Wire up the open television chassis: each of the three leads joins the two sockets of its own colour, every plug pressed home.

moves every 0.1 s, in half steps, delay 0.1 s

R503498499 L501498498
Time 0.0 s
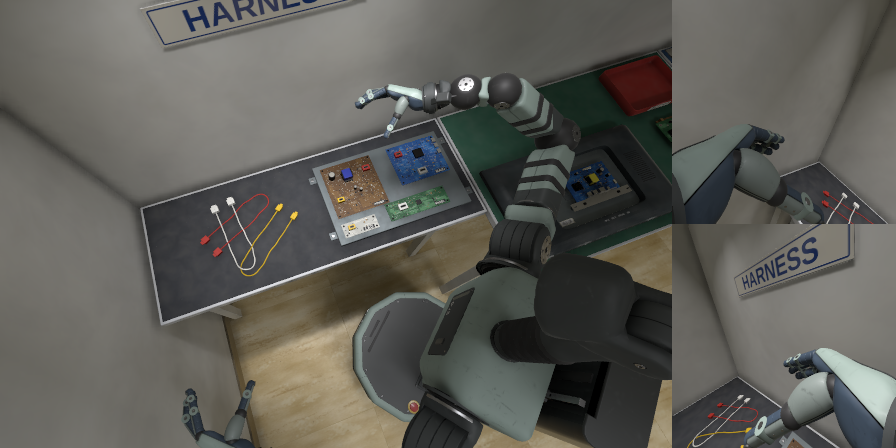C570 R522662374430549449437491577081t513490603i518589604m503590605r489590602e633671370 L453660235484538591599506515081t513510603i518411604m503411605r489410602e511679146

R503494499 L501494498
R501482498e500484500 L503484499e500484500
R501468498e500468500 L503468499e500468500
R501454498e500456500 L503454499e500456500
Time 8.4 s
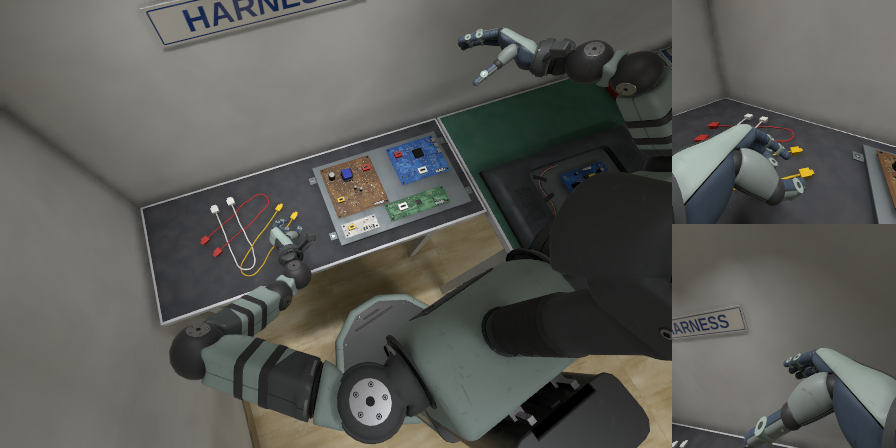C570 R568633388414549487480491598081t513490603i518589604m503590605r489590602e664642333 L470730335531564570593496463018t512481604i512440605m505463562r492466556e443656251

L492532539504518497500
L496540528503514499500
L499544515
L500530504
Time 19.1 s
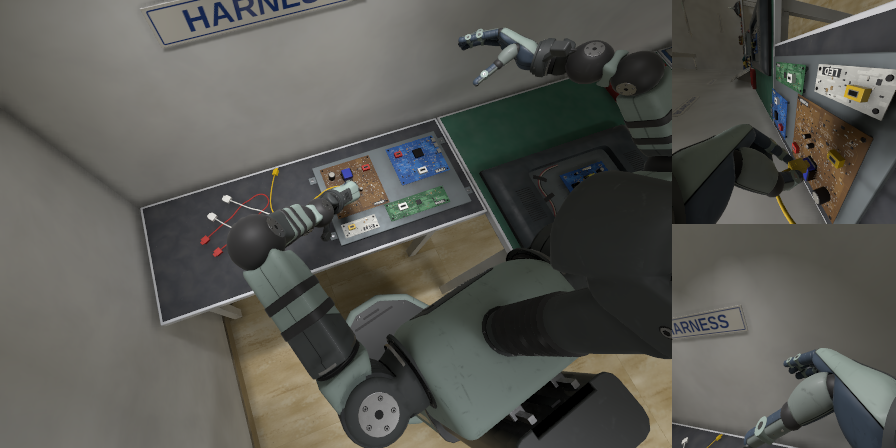C570 R569633388414549487480491598081t513490603i518589604m503590605r489590602e664642333 L506725359481578559406502467005t513473605i513449606m505463555r492465549e470629290

L497534496e501532507
L497530496497500501500e496530503
L499518497e499518502
L499506497
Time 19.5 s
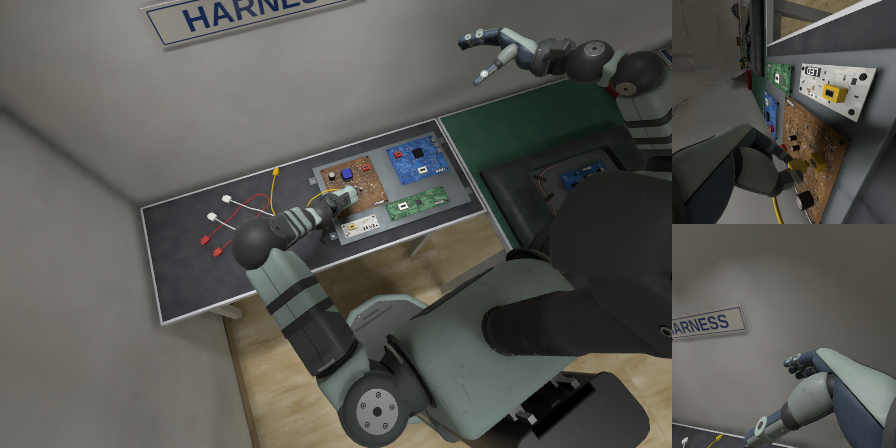C570 R568633389414549487480491598081t513490603i518589604m503590605r489590602e664642333 L505733359481580557406501467005t513473605i513449606m505463555r492465549e470635291

hold
hold
hold
Lt500491498i501508498m500500501
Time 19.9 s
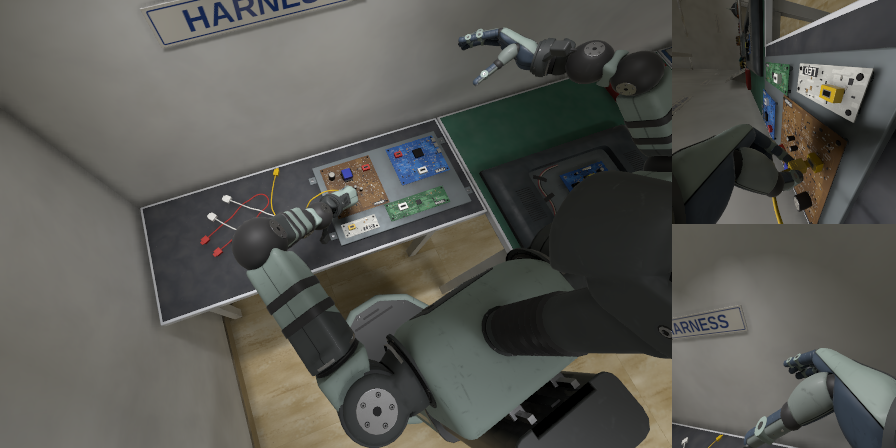C570 R569633388414549487480491598081t513490603i518589604m503590605r489590602e664642333 L506733359481580557406501467005t513473605i513449606m505463555r492465549e470636291

L499502497i501509497
L498506499m500499500
L498506499t500491497m500500499r500499499
L499506497
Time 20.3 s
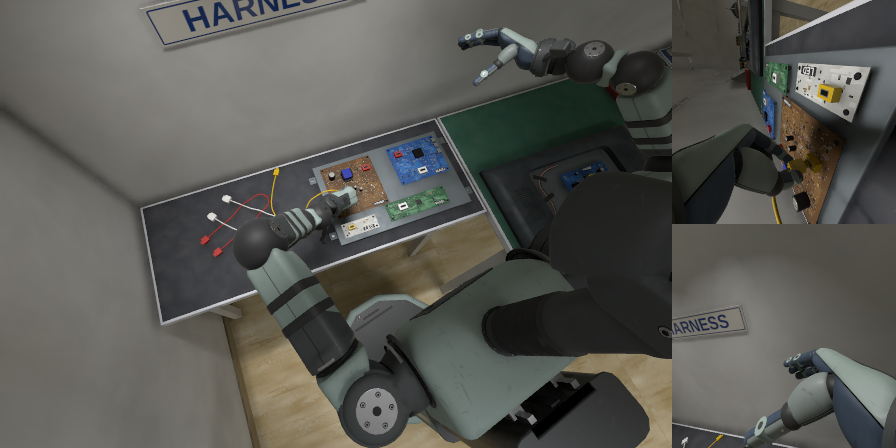C570 R568633388414549487480491598081t513490603i518589604m503590605r489590602e664642333 L505734360481580558406501467005t512473605i513449606m505463555r492465549e470637292

L499504497t501489497i502511497m500500499
Lt502488496i502513496m500500499r500500499
Lt502486496i502514496m500499498
L499500497t503485495i503516494
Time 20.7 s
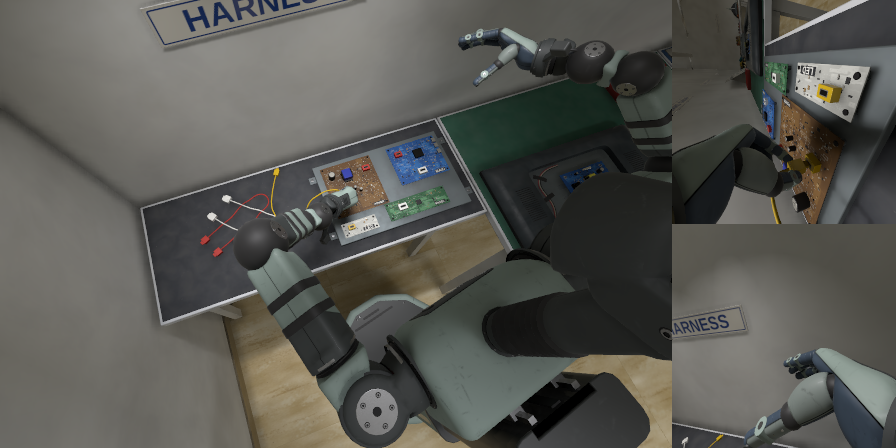C570 R569633388414549487480491598081t513490603i518589604m503590605r489590602e664642333 L506734360481579558406501467004t512472605i513449606m506463554r492464548e470637292

Lt503483495i503517494
Lt503483494i503518493r500499499
hold
hold
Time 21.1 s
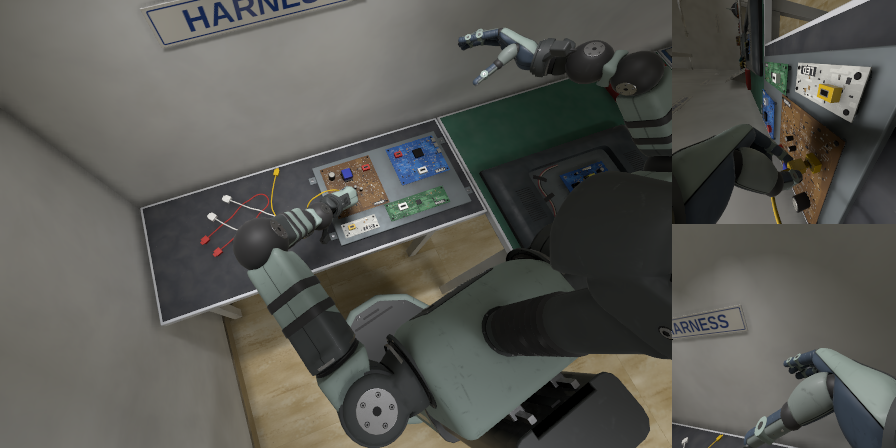C570 R569633388414549487480491598081t513490603i518589604m503590605r489590602e664642333 L506734360481579558406501467004t512472605i513449606m506462553r492464547e470637292

L497502496
L496502491
L495500488
L494500490
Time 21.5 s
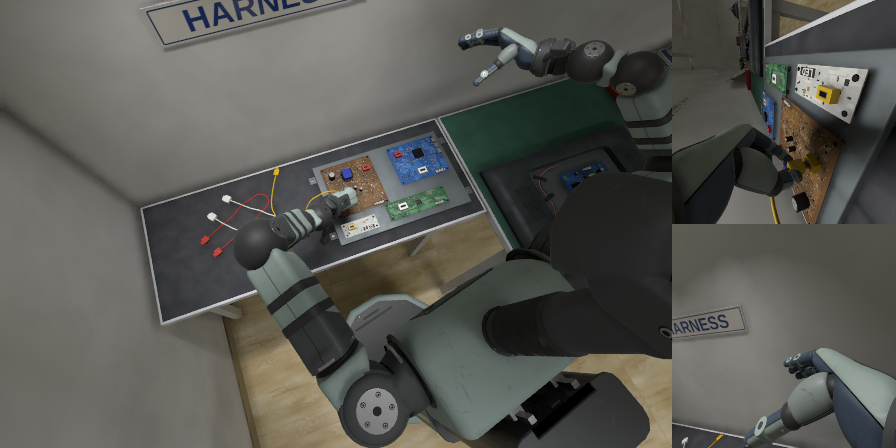C570 R569633388414549487480491598081t513490603i518589604m503590605r489590602e664642333 L506734359481579558406501467004t512472605i513449606m506462553r492463547e470637292

L498500492t503485495i503515495
Lt502487496i502513496
L499500497t502485495i503515495
L498500499t502483494i503517493
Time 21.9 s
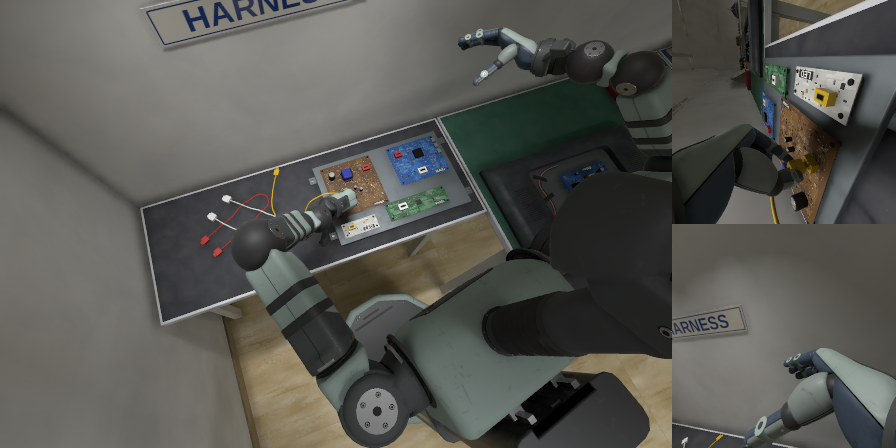C570 R569633388414549487480491598081t513490603i518589604m503590605r489590602e664642333 L505734358481580558406501467004t513472605i513448606m506462553r492463547e469637291

L500500500t502485495i503516494
Lt502484494i502517493
Lt502483494
hold
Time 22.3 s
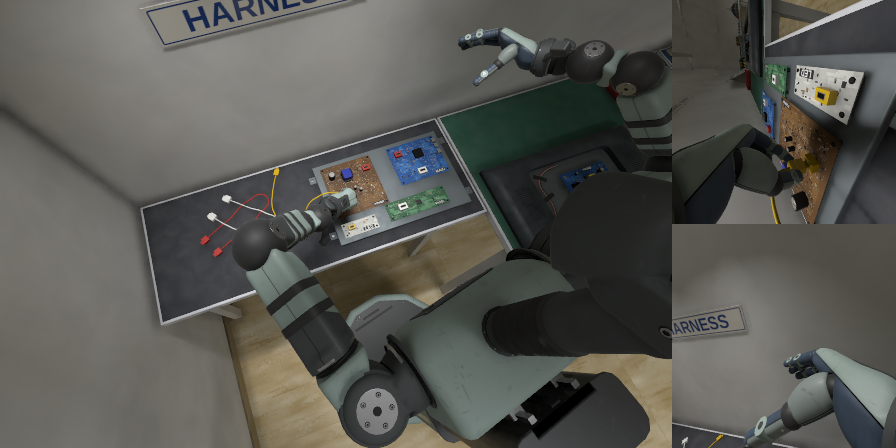C570 R569633388414549487480491598081t513490603i518589604m503590605r489590602e664642333 L505734358481579558406501467004t513472605i514449606m506462553r492463547e469637291

Lt502485495i502515495
Lt502484494i503516494
Lt502483494i503517494
Lt502485495i502515495
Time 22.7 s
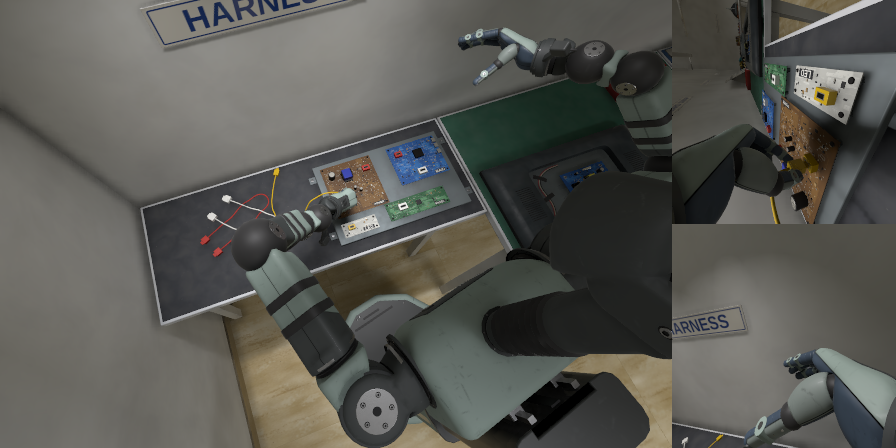C570 R568633388414549487480491598081t513490603i518589604m503590605r489590602e664642333 L505734358481580558406501467004t513472605i513449606m506462553r492463547e469637291

Lt502487496i502514496
L498500499495500497500t502490497i502511497
L499498502483500493500t502489497i502512496
L497498505473500492500
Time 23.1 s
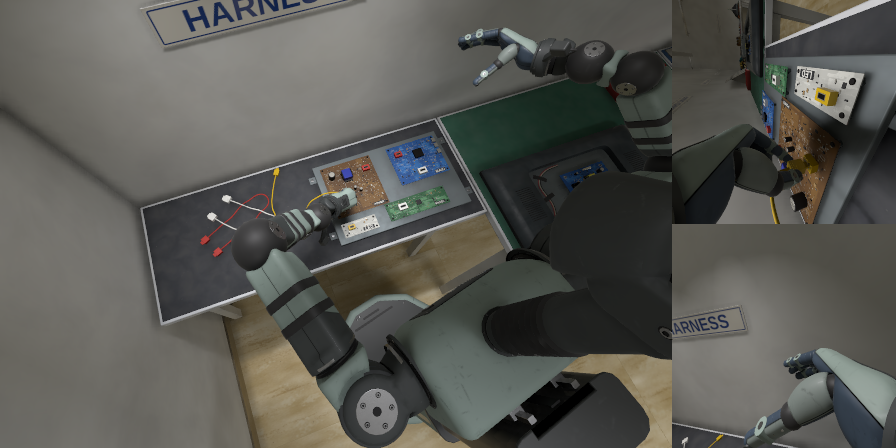C570 R568633388414549487480491598081t513490603i518589604m503590605r489590602e664642333 L505734358482581555406501467004t513472605i513448606m506462553r492463547e469637291

L497498505469500490500t502490497
L495498504467500489500t502490497i502509497
L495500504467500489500i502510497
L498502504467500489500
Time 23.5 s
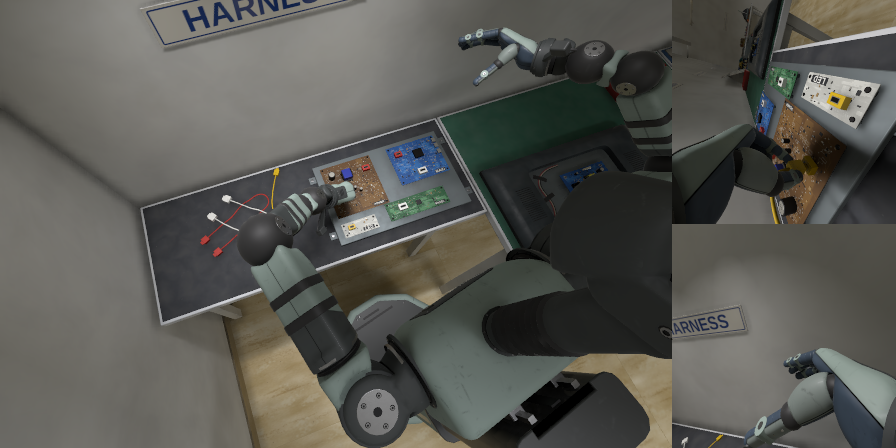C570 R569633389414549487480491598081t513490603i518589604m503590605r489590602e664642333 L505734359489593536406501467005t513472605i513448606m506462553r492463547e472635293

L496502503467498489500
L497502501473498492500i501510497
L498502499485500494500
hold
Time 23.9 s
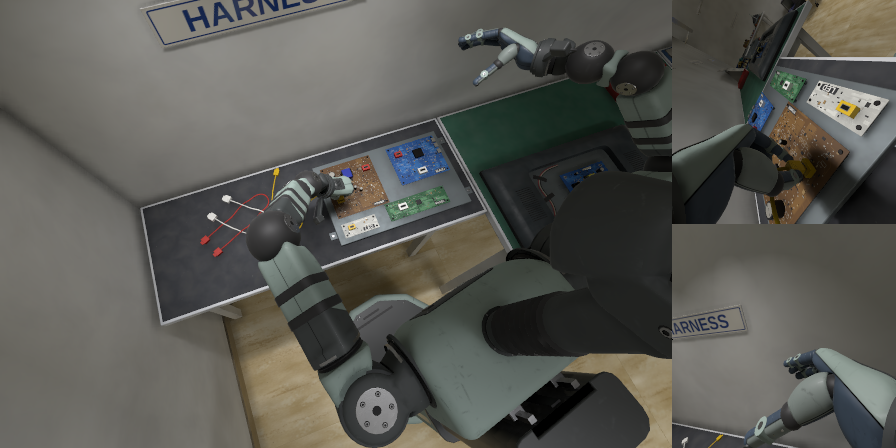C570 R569633389414549487480491598081t513490603i518589604m503590605r489590602e664642333 L505734360495599516406500466004t513472605i513448606m506462553r492463547e475638295

hold
Lt502489496i502512496m500501501r500501501
L499502497502496501500t503481493i503519493
L499502497502494501500t504475489i505525489
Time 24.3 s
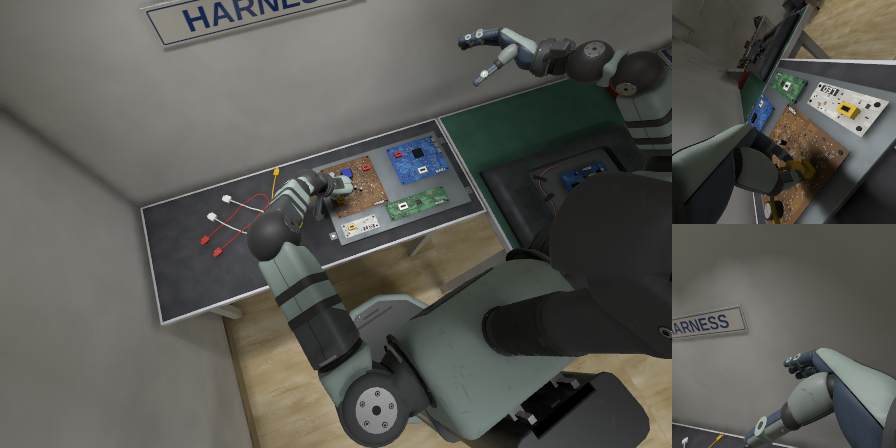C570 R568633388414549487480491598081t513490603i518589604m503590605r489590602e664642333 L505734360496599515406501466004t513472605i513448606m506462553r492464547e475638295

L500502496500494500500
Lr500500499
Lm500499499
Lr500499499
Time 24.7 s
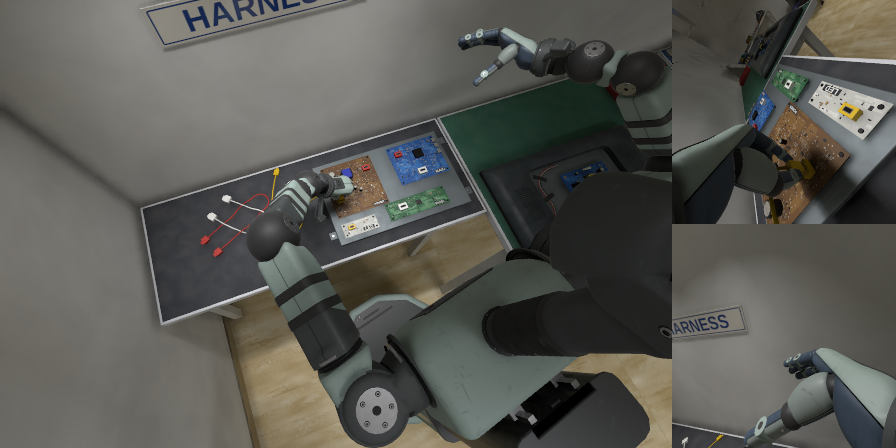C570 R569633388414549487480491598081t513490603i518589604m503590605r489590602e664642333 L505734360495599515407501463003t513471604i513449606m506463553r492464548e475638295

L499504497
hold
hold
hold
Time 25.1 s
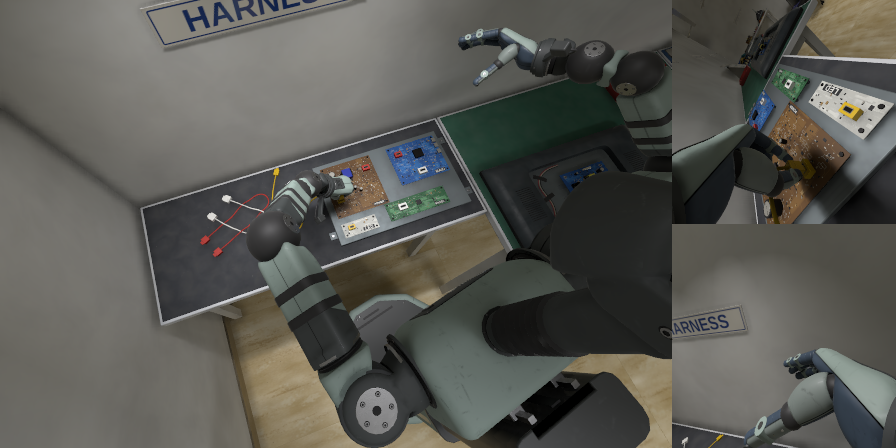C570 R569633388414549487480491598081t513490603i518589604m503590605r489590602e664642333 L505734360495599515407501463003t513471604i513449606m506462553r492463547e475638295

L500508496500488500500
L502512496500476500500
L502512496496484498500
L498512499490500497500
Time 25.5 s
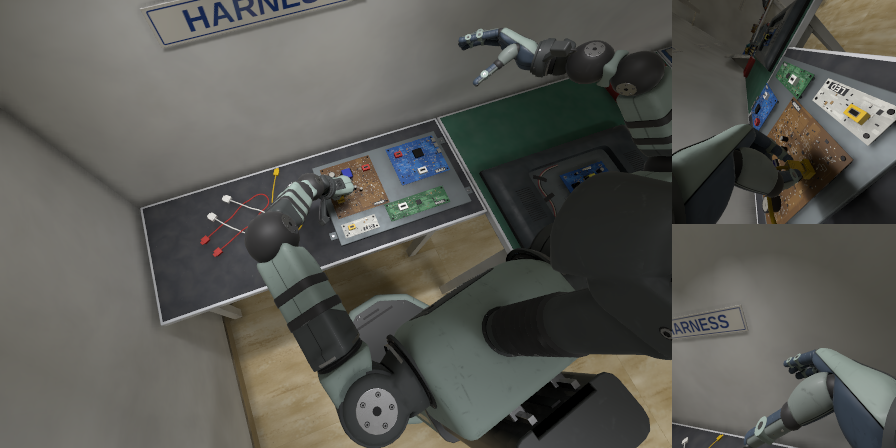C570 R569633388414549487480491598081t513490603i518589604m503590605r489590602e664642333 L505735360494599515411501454003t512471604i513449606m506462553r492463547e474637295

L496514500490512497500
L493516496493520496500
L493516492500520500500
L493516487507514504500
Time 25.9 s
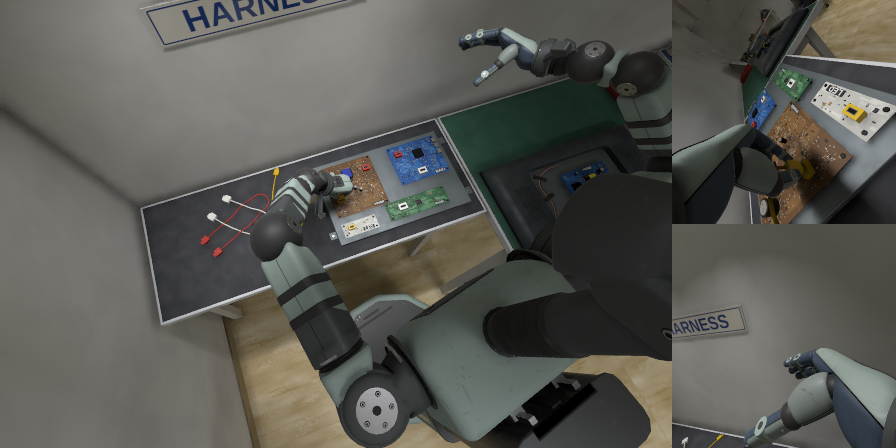C570 R569633388414549487480491598081t513490603i518589604m503590605r489590602e664642333 L505735361497599510407501463003t512470604i513448606m506462553r492463547e475640296

L494518485513500505500
L496518486515486506500
L499514490509480505500
L499514493504480502500
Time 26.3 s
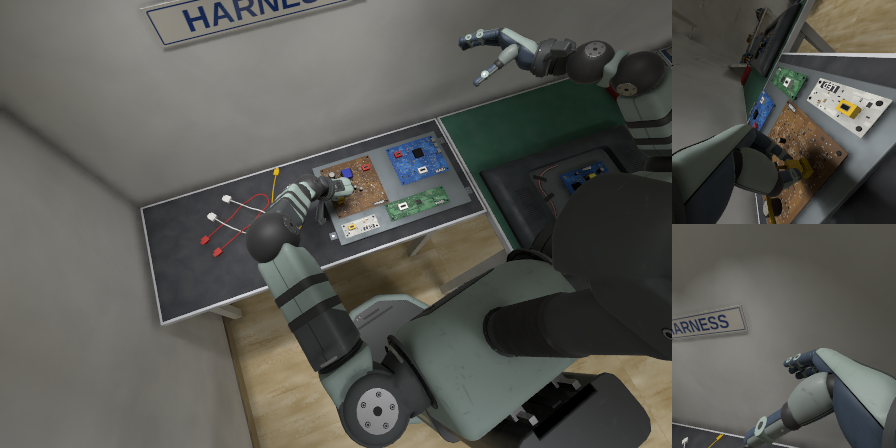C570 R569633388414549487480491598081t513490603i518589604m503590605r489590602e664642333 L505735360493598520408502460003t512470604i513448606m506462553r492463547e474638295

L499516497496488500500
L498516499489500499500
L496516498490508497500
L496516495496512500500
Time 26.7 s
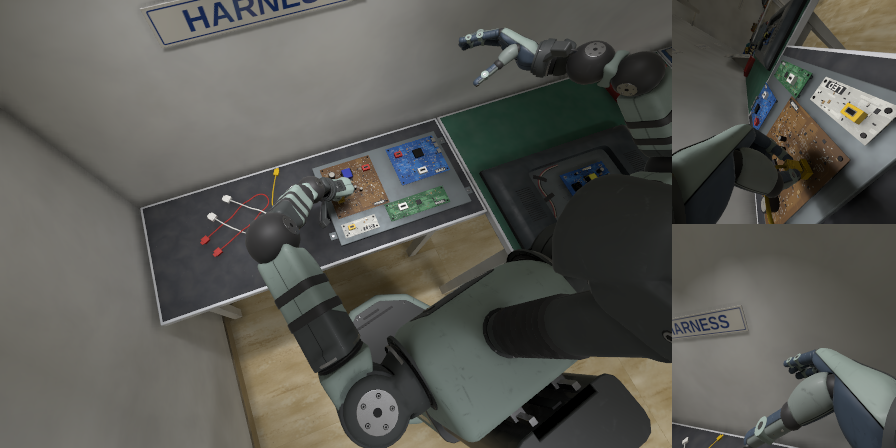C570 R569633388414549487480491598081t513490603i518589604m503590605r489590602e664642333 L505736360493598516410501456003t511470604i513448606m506462553r492463547e474638295

hold
L496512495
hold
hold
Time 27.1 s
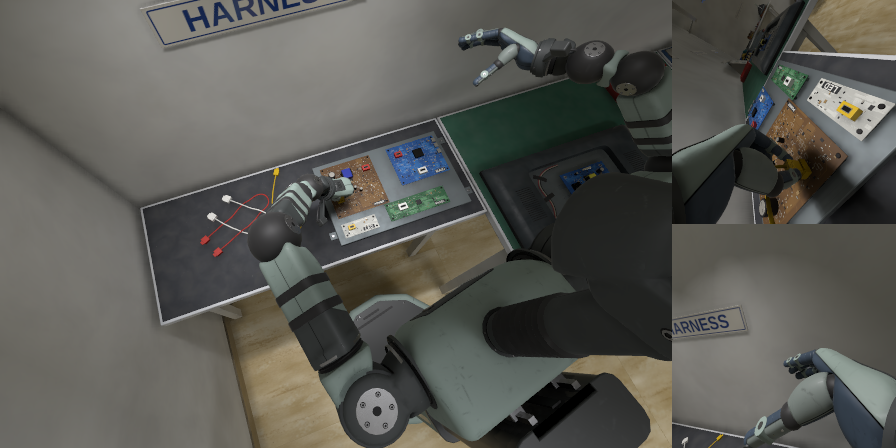C570 R569633388414549487480491598081t513490603i518589604m503590605r489590602e664642333 L505736360494599516408501460003t512470604i513448606m506462553r492463547e475639295

Lt505476489i506528486
L494512494500500496500t505474488i506530485
L492514493503500490500
Li506529486
L496514495t504473487i506529485
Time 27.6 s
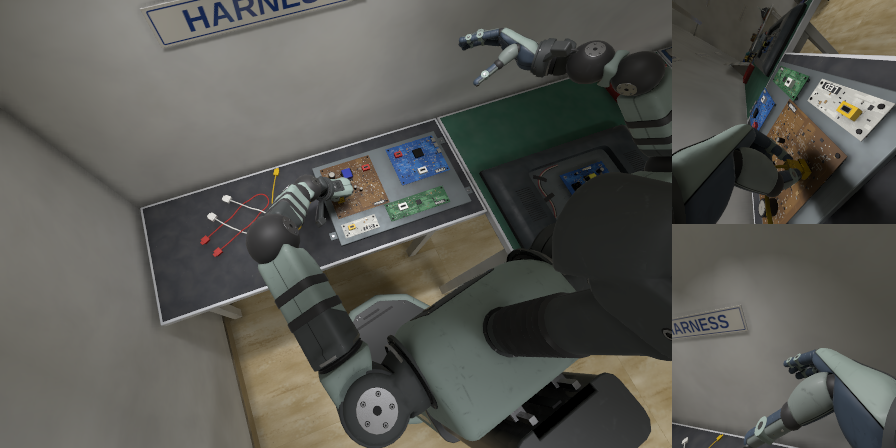C570 R569633388414549487480491598081t513490603i518589604m503590605r489590602e664642333 L505736360498599517408505460003t512470604i513448606m506462553r492463547e473640295

L496516495
hold
hold
hold
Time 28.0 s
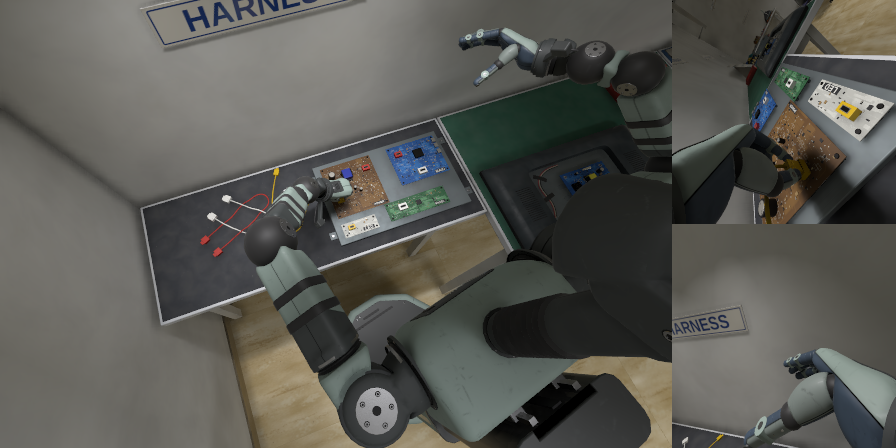C570 R569633388414549487480491598081t513490603i518589604m503590605r489590602e664642333 L505736359499598518408506460003t512470604i513448606m506462552r492463547e473641294

hold
L499506497500498500500t504475489i506528487
L501498498501498498500t503478491i505525489
L503496499t503479492i504523490
L501496498t503480492i504522491
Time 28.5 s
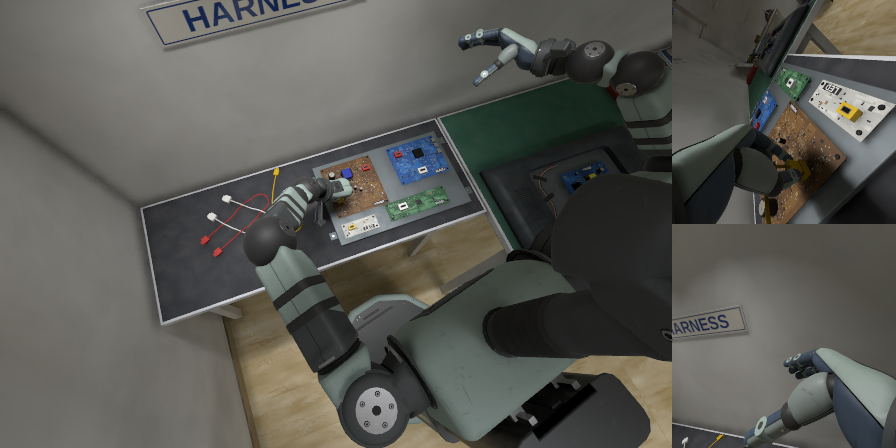C570 R568633388414549487480491598081t513490603i518589604m503590605r489590602e664642333 L505736359499598518409506459003t512471604i513448606m506462552r492463547e473641294

L501496498t503481493i504521492
Lt502484495i502517494
Lt501490497i502512496
Lt501491498i502510497
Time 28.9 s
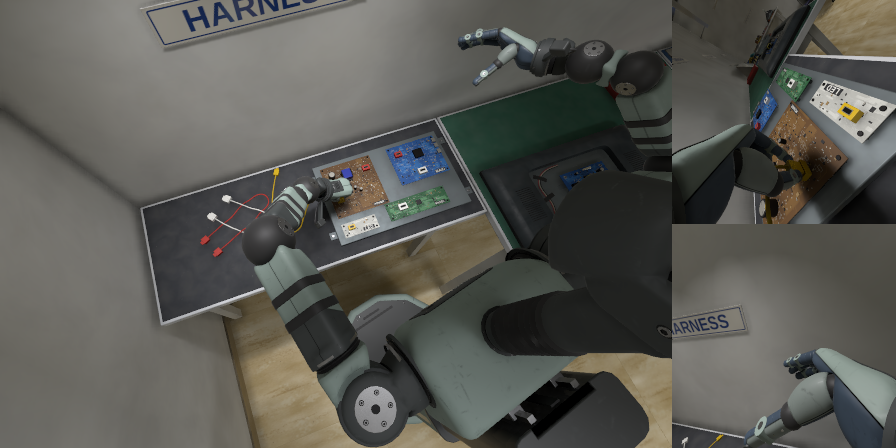C570 R568633389414549487480491598081t513490603i518589604m503590605r489590602e664642333 L505736359499598518409507459004t512472605i513449606m506462552r492463547e473640294

Lm500500501
Li501509497r500501501
Lt501491497
L501500498501498498500
L501502498503496499500t501493498i501506498
Lt500498500i500502500
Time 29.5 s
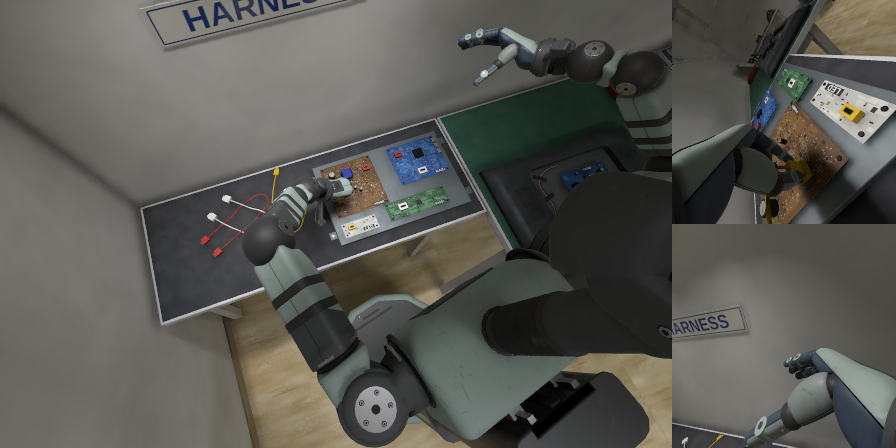C570 R568633388414549487480491598081t513490603i518589604m503590605r489590602e664642333 L505736360499598518409507459005t512473605i513449606m506462553r492464547e472640294

L501500498500498500500t500500501i500499500
Li500499500
Lt500500499i500499500
Lt501500499i500498500
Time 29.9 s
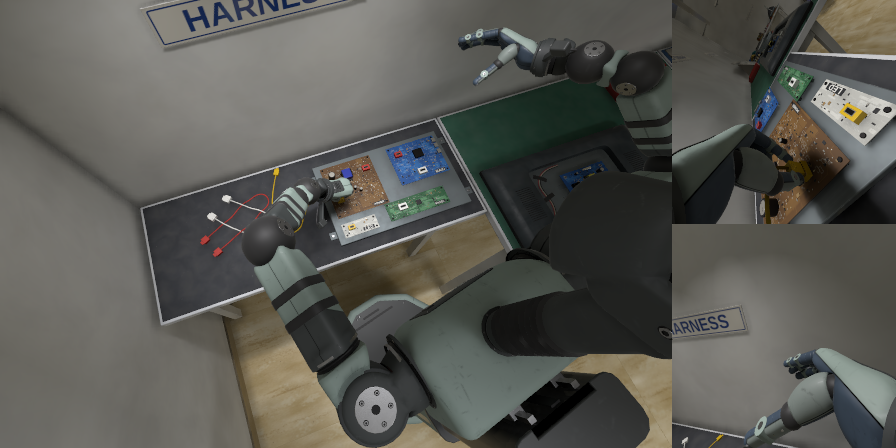C570 R568633388414549487480491598081t513490603i518589604m503590605r489590602e664642333 L505736360499598518410507457007t512475606i513448606m506462553r492464547e472640294

Lt501502499i500497500
Lt501506499i500494499m500501502r500501502
Lt501506499m500501503r500501504
Lt500503500i500497500m500501506r500502505
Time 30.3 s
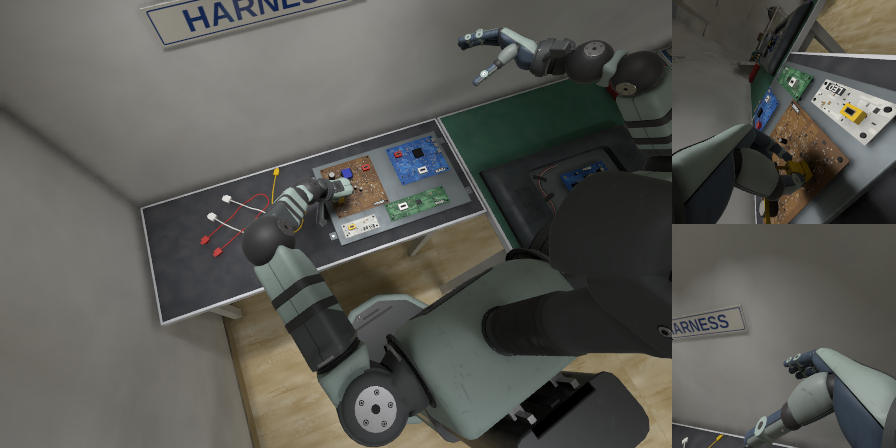C570 R568633388414549487480491598081t513490603i518589604m503590605r489590602e664642333 L505736360499598518410507457012t513478605i513444605m506462554r492465548e472640294

L501498494m500501507r500501505
L506492481t500503500i500497500m499500507r500500504
L512486466t500504500i500496500r500500503
L512476461
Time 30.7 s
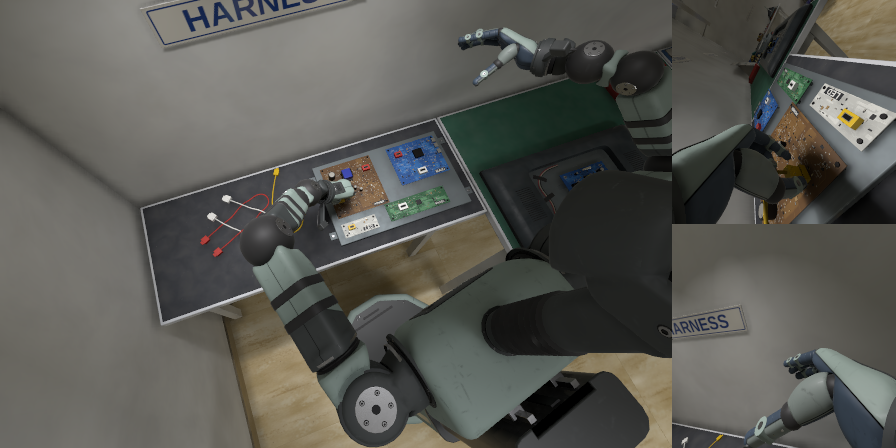C570 R568633389414549487480491598081t513490603i518589604m503590605r489590602e664642333 L506735357499598518410507457017t513481605i513440605m505464562r492466554e472639294

L511468463
L509462471
L508458477
L505454482m500500499
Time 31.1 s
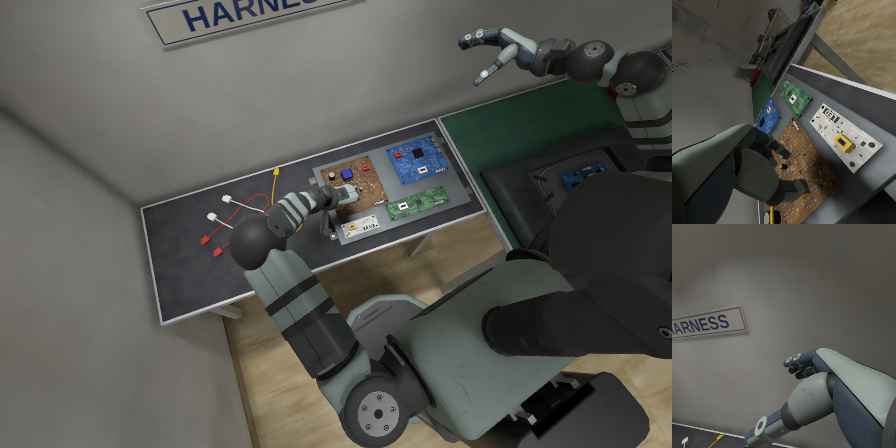C570 R568633388414549487480491598081t513490603i518589604m503590605r489590602e664642333 L509728351499598519410507457021t513484605i513438606m505463563r492466555e470631291

L503456486
L502472492
L500488496
hold
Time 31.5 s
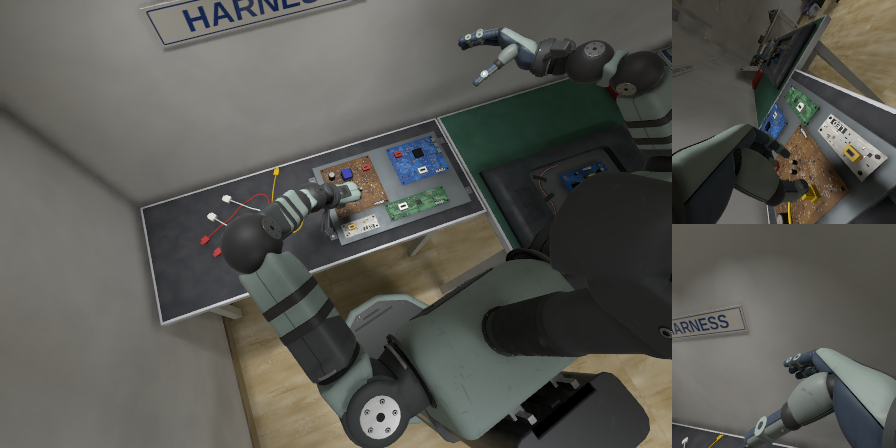C570 R569633388414549487480491598081t513490603i518589604m503590605r489590602e664642333 L509721349499598518410507457021t513484605i513438606m505463562r492466555e469623288

hold
L515494515503488490500t500498500i499502500
L526488532505474482500t500497500i500503500
L529488539505468478500t500492499i500507499m500500499r500500499
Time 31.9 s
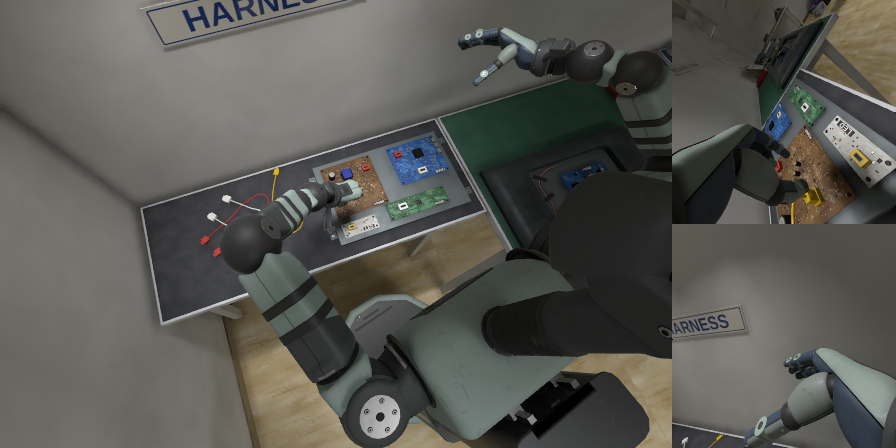C570 R568633389414549487480491598081t513490603i518589604m503590605r489590602e664642333 L511721350501598519411510455021t513484605i513438606m505463562r492466555e469624288

L525490538504468475500t500499500i500501500m500500501r500500501
L518492537504468475500t500499500r500500501
L515494535504470475500t500502500r500500501
L511496534503470477500
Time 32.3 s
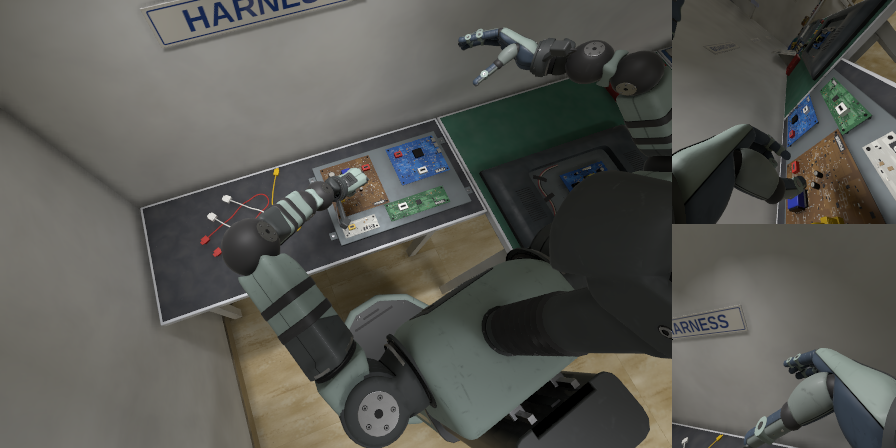C570 R568633389414549487480491598081t513490603i518589604m503590605r489590602e664642333 L517719360514596524430527434016t513480604i513440606m505463562r492466556e467630289

L508496532503468477500e489542499
L504492530502468476500i500501500
L498490529502468476500
L494488528502468476500
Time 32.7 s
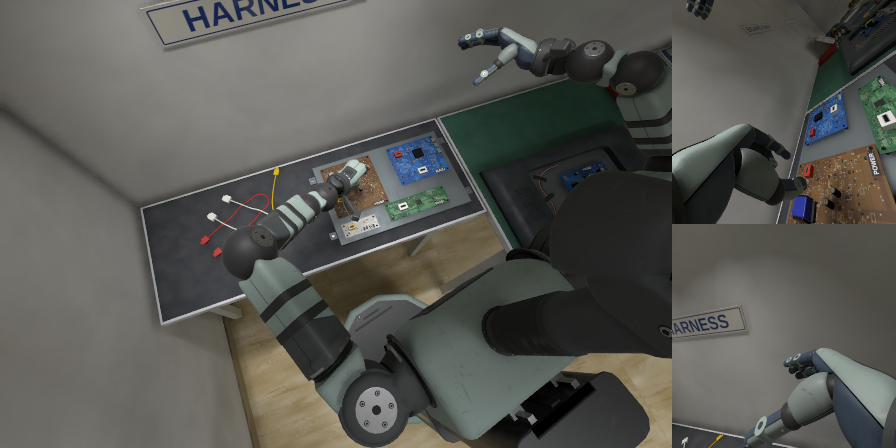C570 R568633388414549487480491598081t513490603i518589604m503590605r489590602e664642333 L519718368524592530452538421017t513481604i513440606m505463563r492466556e465638288

L490490527502470476500
L487490527502470476500
L484490525501468478500
L479492523499468477500
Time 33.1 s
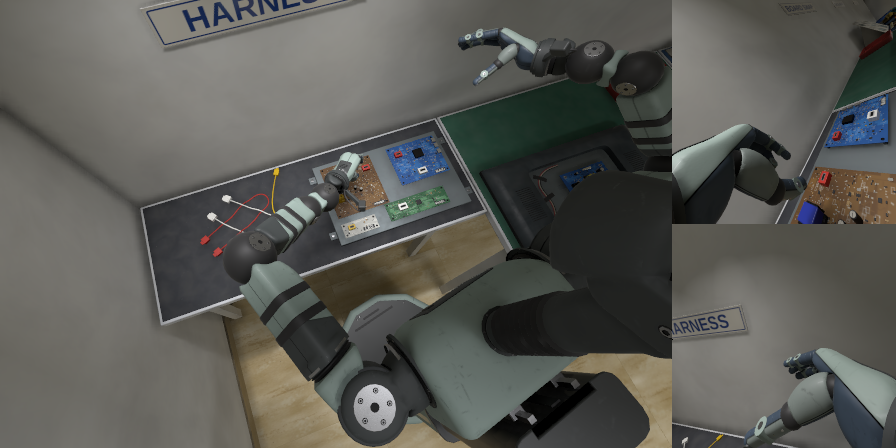C570 R568633388414549487480491598081t513490603i518589604m503590605r489590602e664642333 L517716374532587537478545413017t513481604i513440606m505463563r492466556e464643288

L476492519499468477500
L472494519499468477500
L470496518501468478500
L466498516501468478500
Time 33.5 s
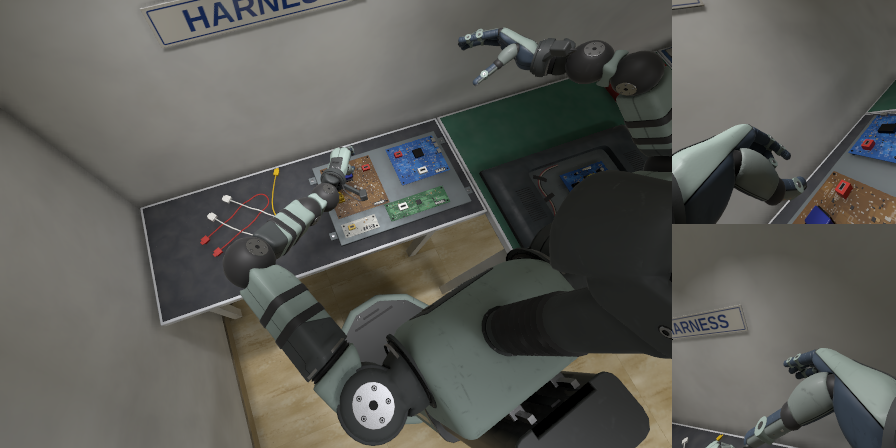C570 R568633388414549487480491598081t513490603i518589604m503590605r489590602e664642333 L511714379537582545507545411017t513481604i513440606m505463563r492466556e463648287

L466500513499468477500
L462500511499468477500
L459502509498468478500
L455504507498468478500e493528487
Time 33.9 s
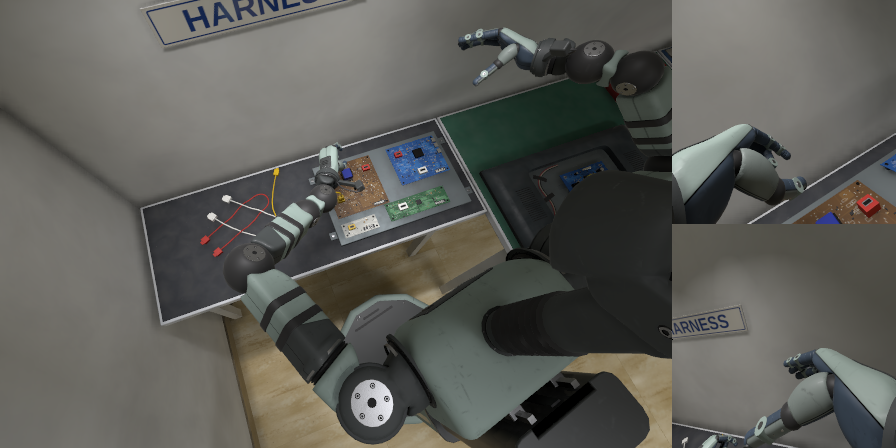C570 R568633388414549487480491598081t513490603i518589604m503590605r489590602e664642333 L505715382538576552532542415017t513481604i513440606m505463563r492466556e462652285

L452508504498468478500
L452510501500466479500
L451510498500466479500
L450512496498466478500
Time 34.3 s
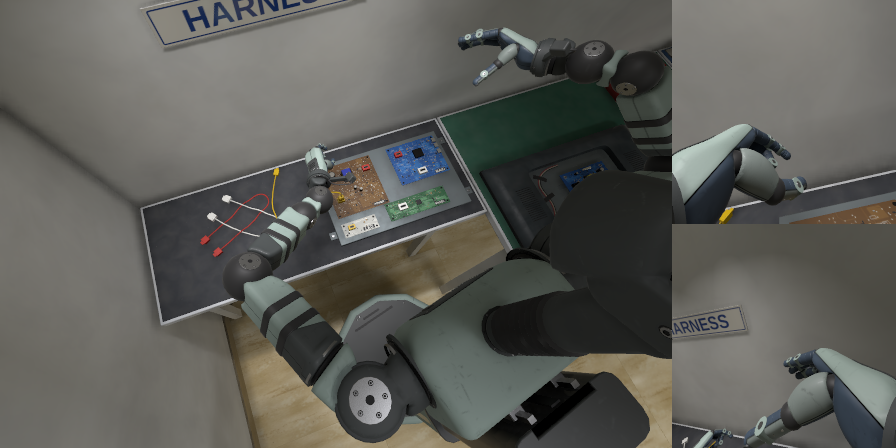C570 R568633388414549487480491598081t513490603i518589604m503590605r489590602e664642333 L494716384536570561560533427017t513481604i513440606m505463563r492466556e461657282

L448512495497466480500
L446510491499466481500
L443506487499466481500
L443504483499466481500
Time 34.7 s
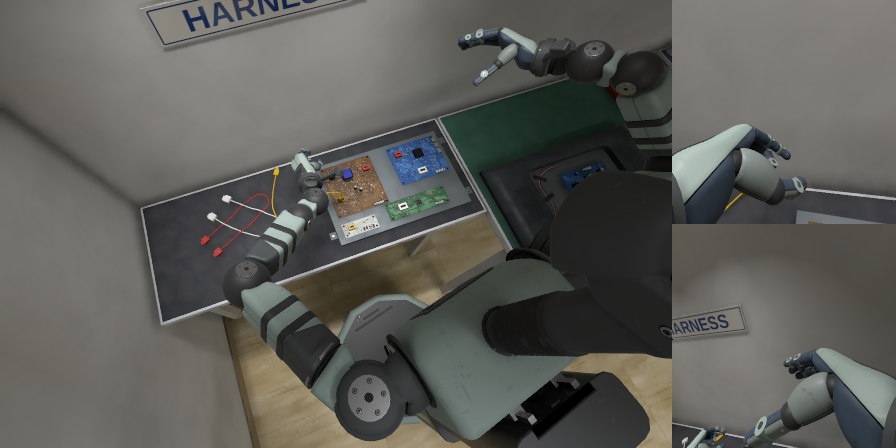C570 R569633389414549487480491598081t513490603i518589604m503590605r489590602e664642333 L484719384531567568578523442017t513481604i513440606m505463563r492466556e459661280

L444504481499466481500
L443510478498466483500
L443516476498464483500e496528482
L441524470498464483500e499534481
